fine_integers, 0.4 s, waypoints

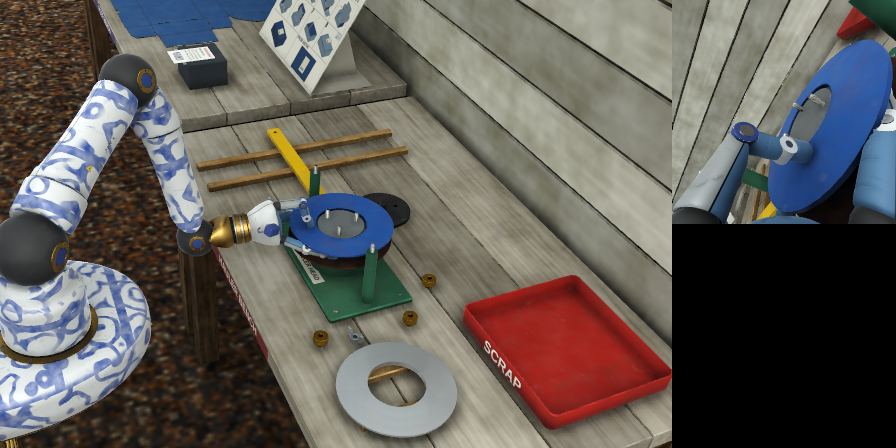R 599 116 132, 98 -15 9, 9 -1 -100, 114, tips 0 21 113, 75 46 145, -73 46 145. Base. Camera 73 -1022 1063, 35 71 -61, 92 -40 6
59940,11615,13195,-10674,12451,-13632,11413,0,2106,11317,7454,4633,14455,-7281,4647,14463,0,0,0

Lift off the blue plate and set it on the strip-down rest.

59738,11628,13648,-10332,11961,-13829,11352,0,3305,7967,6946,3952,14857,-7062,3964,14744,-59,-41,0
